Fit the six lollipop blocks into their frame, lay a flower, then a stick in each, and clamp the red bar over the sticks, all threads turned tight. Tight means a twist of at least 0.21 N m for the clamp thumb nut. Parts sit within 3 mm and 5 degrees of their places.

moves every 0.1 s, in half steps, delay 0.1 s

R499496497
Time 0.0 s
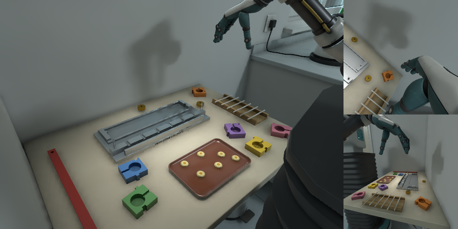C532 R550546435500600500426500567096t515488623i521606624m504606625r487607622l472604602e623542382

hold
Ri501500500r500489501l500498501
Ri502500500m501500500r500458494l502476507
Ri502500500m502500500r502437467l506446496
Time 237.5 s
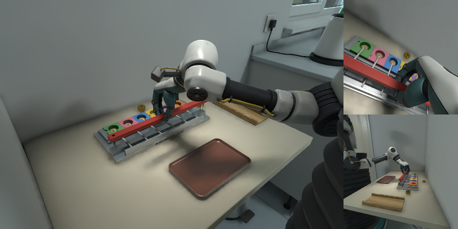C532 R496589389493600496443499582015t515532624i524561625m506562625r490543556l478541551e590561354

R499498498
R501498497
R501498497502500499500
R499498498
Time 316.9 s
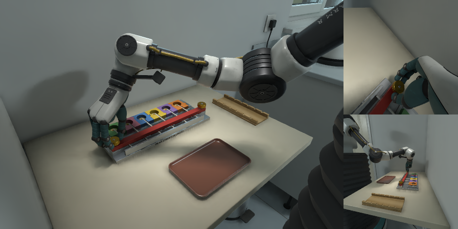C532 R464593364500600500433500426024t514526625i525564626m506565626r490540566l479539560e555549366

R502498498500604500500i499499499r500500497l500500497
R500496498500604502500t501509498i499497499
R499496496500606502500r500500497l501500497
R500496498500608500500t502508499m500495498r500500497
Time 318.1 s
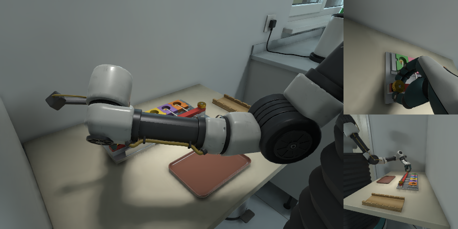C532 R464593364499600500500500600023t514527625i524565625m507566625r490541559l478541554e544553327

R502496498500618498500
R504494499500598498500
R504494499500574498500
R504494497500540498500
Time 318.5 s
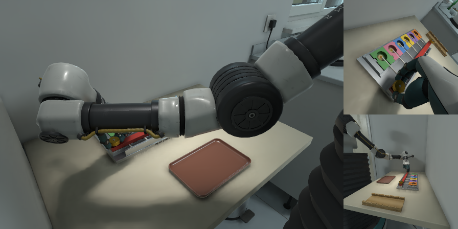C532 R464593364499600501564500577023t514527625i524565625m507566625r490541559l478541554e527539328

R504494497
hold
hold
hold
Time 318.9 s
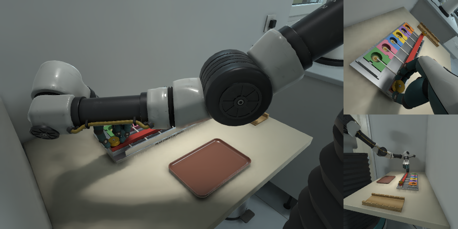C532 R464593364499600501569500573023t514527625i524565625m507566625r490541559l478541554e525537328

hold
R504494497
hold
hold
R504494497500498500500t501505499i500498500m499497499
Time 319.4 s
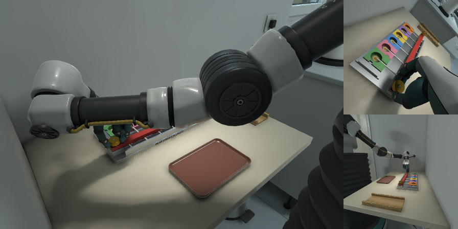C532 R464593364499600501569500573023t515527625i524565625m507566625r490541559l478541554e525537328

R504494497500490500500t500501500i500499500m500499500
R504494497500468500500t500498500i500501500m500502500
R502496498500442500500t500496500i500504500m501504500
R502498498500412500500m500504500
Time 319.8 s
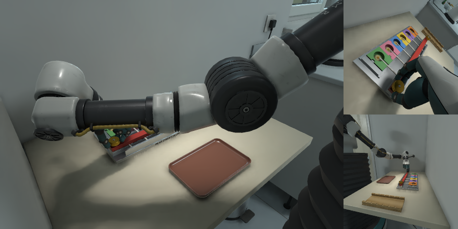C532 R464593364500600500552500586028t515525625i524567626m507568626r490541559l478541554e530542327

R502498498500392500500
R504498499502382500500r500500502l500500502
R502496500502382500500r500498503
R502496500502380500500t500501500r500498504
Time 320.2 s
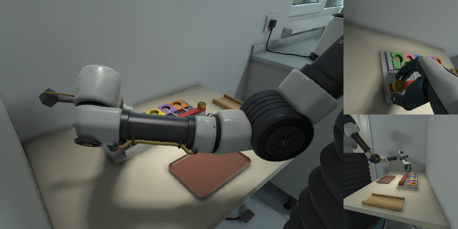C532 R464593364500600500475500597032t515523625i524569626m507570626r490541561l478541555e549556328

R502496498500380500500l500500502
R502498498500380502500r500500502
R502496498500382502500r500500502l500500502
R502496498500386500500
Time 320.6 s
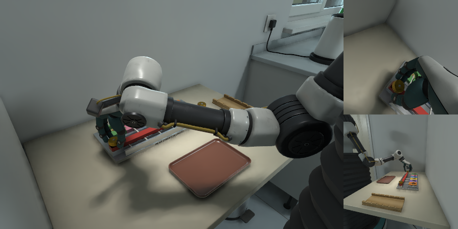C532 R464593364500600501411500546031t515524625i524569626m506570626r490540564l478541557e564561341

R500496498500388500500r500500502
R500498498498390498500r500501501l500499501
R502498498498390498500r500501501
R502496498498392498500l501499501
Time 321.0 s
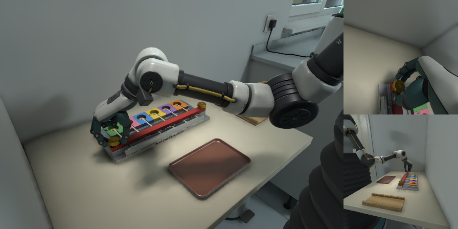C532 R464593363500600502405500469031t515524625i524569626m506570626r490540566l478540559e564555360

R502496498498392498500
R500494498498400498500
R500494498498412498500
R502494498498436500500
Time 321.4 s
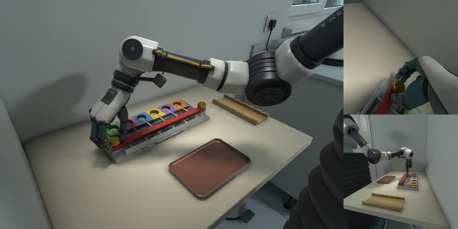C532 R464593364500600501448501415031t515524625i524569626m506570626r490540566l479540559e551547365

R504494497498468500500
hold
hold
R502496498500500500500
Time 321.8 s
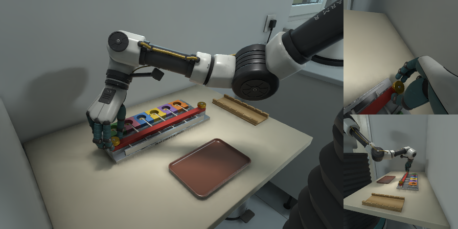C532 R464593363499600500460500408032t515523625i524569626m506570626r490540566l479540559e547545364

hold
hold
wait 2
R502498500t500501499
hold
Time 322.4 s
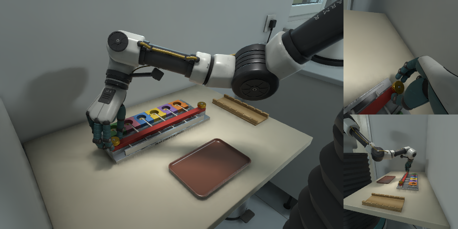C532 R464593363499600500460500408032t515523625i524569626m506570626r490540566l479540559e547545364

hold
hold
R502498498500504500500t500504500i500494500m500494500
R502498498500510500500
R502496498500526500500t500499500i500494499m500494499
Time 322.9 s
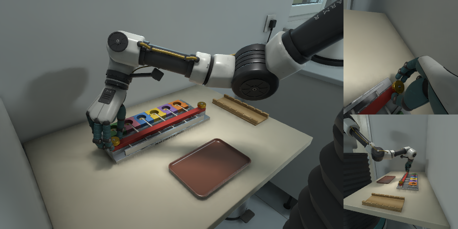C532 R464593363500600500459500409027t515525624i524566626m506567626r490540566l479540559e547545364

R502496498500548500500i499498500m500494500
R502498500500574500500t501505499i499497499m500498499
R504498499500594500500t501508499i499497499m500497498r500500497l500500498
R504498499500602500500
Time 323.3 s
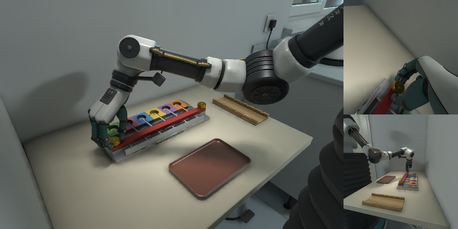C532 R464593363500600500427500432024t515525624i524564625m507565626r490540566l479540559e559551365

R502496498500604502500t501505499r500500497l500500497
R502496498502608502500i499496499r500500497
R502496498502608500500l501501498
R502496498500612500500r500501497l501501498
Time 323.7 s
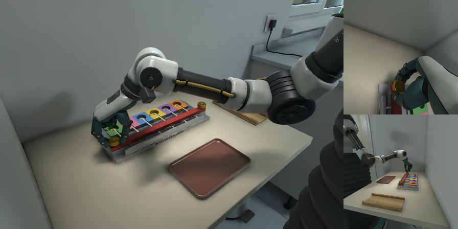C532 R464593364500600500400500500024t514526624i524564625m507566625r490540562l478540556e566559351

R502496498500616500500
R502496498502622500500
R502496498502622498500
R502496498502624498500
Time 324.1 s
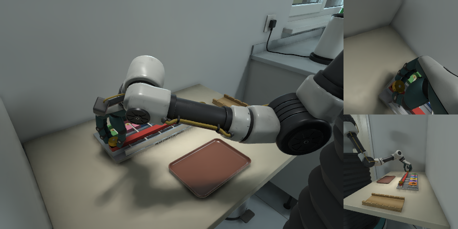C532 R464593364499600499432500573024t515526624i524564625m507565625r490541560l479541554e557560333

R502496498502624498500
R502496498502622498500
R504496497500622498500
R504496497500616498500
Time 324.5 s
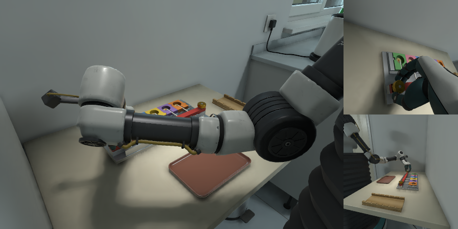C532 R464594364499600500511500599024t514526624i524564625m507565625r490541560l479541554e539549327

R503494495500600498500
R503494495500572498500
R503494495500540498500
hold
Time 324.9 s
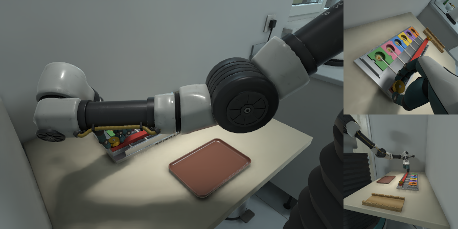C532 R464594364499600501567500574024t514526624i524564625m507565625r490541560l479541554e525537328

hold
hold
R501494496500496500500t501503500i500497500m500498500
R501496496500490500500t500501500i500499500m500499500
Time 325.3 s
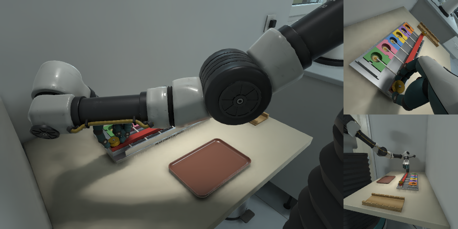C532 R464593364500600500569500573024t515526624i524564625m507565625r490541560l479541554e525537328

R501496496500468500500t500498500i500501500m500501500
R502496498500442500500t500497500i500503500m500503500
R502498498500412500500
R502498498500392500500t499500500
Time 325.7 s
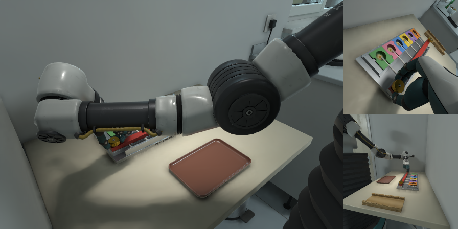C532 R464593364500600500545500589029t515524624i524567626m507568626r490541560l479541554e534546327

R504498499502384500500t500501500m500500499
R504496499502382500500
R502496500502380500500i500501500m500501500
R502496500500380500500i500502499m500501500r500500502l500499501
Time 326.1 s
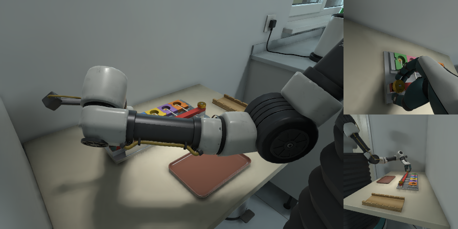C532 R464593364500600500465500594029t515524624i524568626m507569625r490541560l479541554e554558330

R502496498500380500500r500499503l500498503
R502496498500382502500
R500496498500384502500t500499500r500499503l500499503
R502498498498388500500r500500502
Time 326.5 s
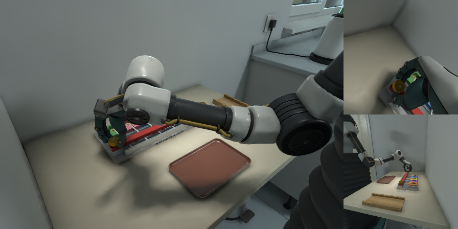C532 R464593364500600501407499536030t515524624i524570625m507569625r490540563l479539557e565560346

R500496498498390498500r500500502
R502496498498390498500l500500502
R500496498498392498500r500500502
R502498498498392498500
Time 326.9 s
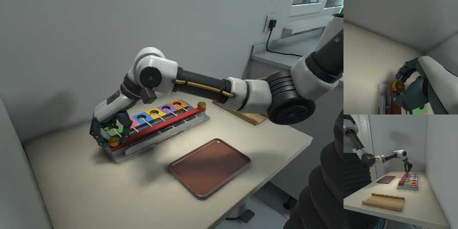C532 R464594363500600501408500461031t514524624i524570625m507569625r490540565l478539559e562553363

R500494498498396500500
R502494498498410500500
R502494500498436498500
R502494498498468498500
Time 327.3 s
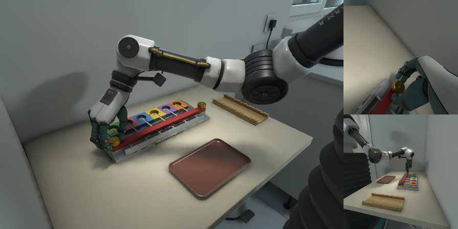C532 R464594363499600501453500412031t515523624i524570625m507569625r490540566l478539560e548545364

R502494498500490500500
hold
Rt501501500
R504496499500502500500t500505500i500496500m500495500
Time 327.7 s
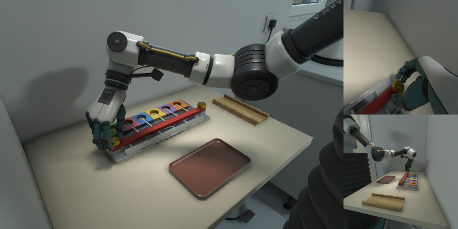C532 R464593363499600500461500408032t515523624i524570625m507569625r490540566l478539560e546545364

R502498500500506500500
R502498500500516500500t500499500i500496500m500495500
R502498498500534500500i500496500m499500500
R502498498500558500500i500496500
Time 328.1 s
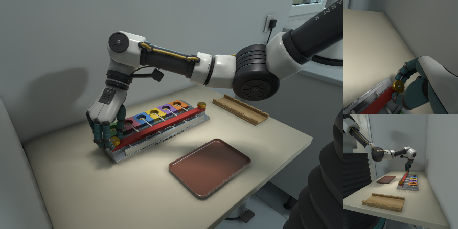C532 R464593363500600500454500411027t514524624i524565625m507566625r490540566l478539560e550546365

R504498499500584500500i500496500
R504496499500600500500t501503500i499500500m500499500
R502496498500604500500t501507499i499498499m500497499r500501498l501501498
R500496500500606502500r500500497
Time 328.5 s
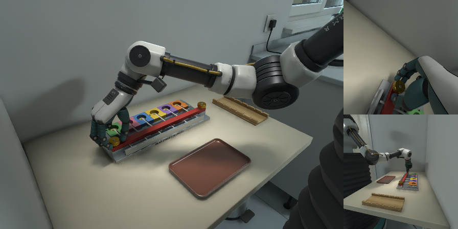C532 R464593363500600500412500453026t515524624i524565626m506567626r490540566l478539560e563554362

R500496500500608502500t500503499i499498499r500500497l501500497
R500498500500610500500t501503499r500500497l500500497
R500498498502614500500i499497499r500500497
R502498498502618500500l500501498
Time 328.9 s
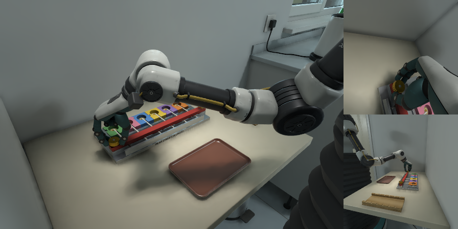C532 R464593364500600499404500527024t515526624i524565625m506565625r490540562l479539556e565561344

R502498498502620500500t501504500r500501498l500501498
R502498500500622498500
R502496498500624498500
R502498498500622498500r499501499
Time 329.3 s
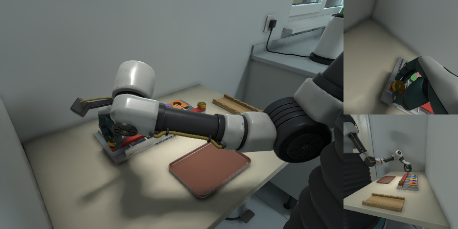C532 R464593364499600499456500590024t515526624i524565625m506565625r490541560l479540554e552557329

R502498498502624498500
R504496497500622498500
R504496497500608498500
R504496499500590498500
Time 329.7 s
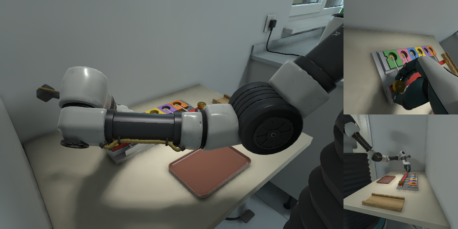C532 R464594364499600500539500592024t515526624i524565625m506566625r490542559l478540554e532544327

R504494497500560498500
R504494497500528500500t501503499i500498500m500498500
Rt501502499
R504496497r500500501l501500501
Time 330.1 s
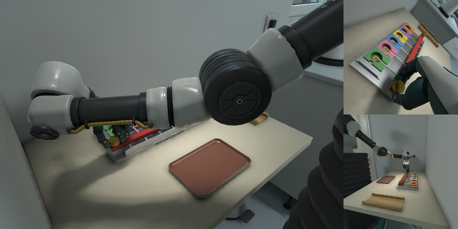C532 R464593364500600501569500572024t515526624i524565625m506566625r490542559l478540554e525536328

hold
R504496497500498500500t500501500i500499500m500499500
R502496498500494500500t499500500i500501500m500501500r500500499l500500499
R502496498500476500500t500498500i500503500m500503500
R502496498500452500500t500498500m500503500
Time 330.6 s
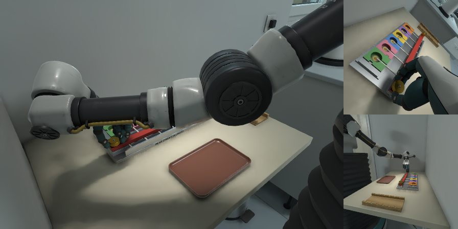C532 R464593364500600501567500575026t515525624i524566626m506566626r490541560l479541554e526538328

R502498498500426500500t500499500
R502498498500404500500i500503500m500502500r500500502l500500502
R504498499500390500500r500499503
R504496499502388500500r500498503
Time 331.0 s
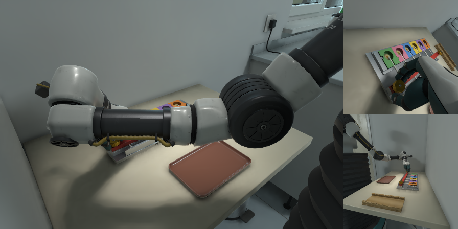C532 R464594364500600500516500599030t515524624i524569625m506569626r490541560l478540555e542552327

R502496500502388502500r500499503l500500502
R500496498500386502500
R502496498500388500500r500500502l500500502
R502496498500386500500r500500502
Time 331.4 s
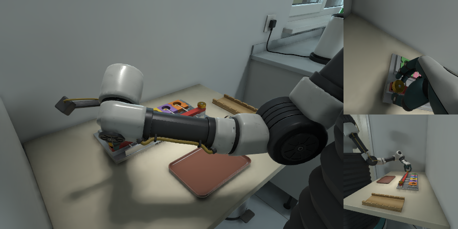C532 R464593364500600500441500581031t515524624i524570625m506570626r490540564l478540557e559560334

R502498498500386500500
R500498498500386500500l501500501
R500496498500390500500
R502496498498392500500l501499501
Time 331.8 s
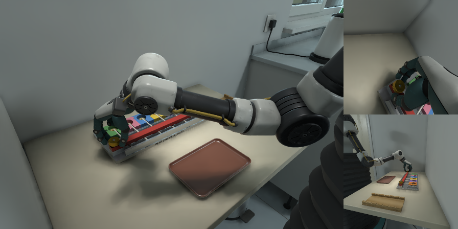C532 R464594364500600501401500513031t515524624i524570625m506570626r490540566l478540558e566559352

R502496498498392498500
R502496498498392498500
R500496498498392498500l500499501
R500496500498392498500
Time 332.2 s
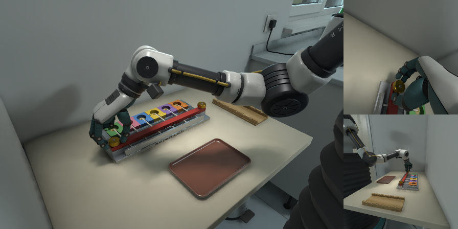C532 R464594363500600501419501441031t515524624i524570625m506570626r490540566l479539559e558551365

R500494500498398498500
R502494498498410498500
R503494495498432498500
R503494495500462500500
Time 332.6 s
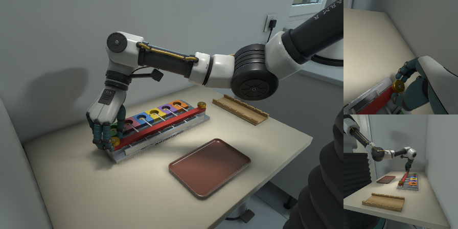C532 R464594363500600500474500404031t515524624i524570625m506570626r490540566l479539560e541541362

R504494499500488500500
hold
hold
hold
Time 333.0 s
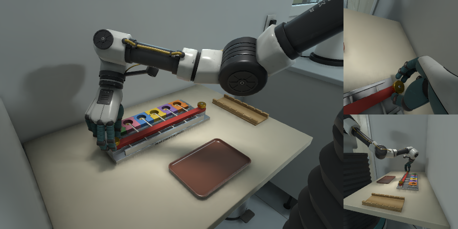C532 R464593363500600500484500401031t515524624i524570625m506570626r490540566l479539560e539540361

Rt500503500i499496500m500496500
R500498498500504500500t500504500i499494500m500494500
R500496498500506500500t500504500
R502496498500510500500t500499500i500494500m500494500
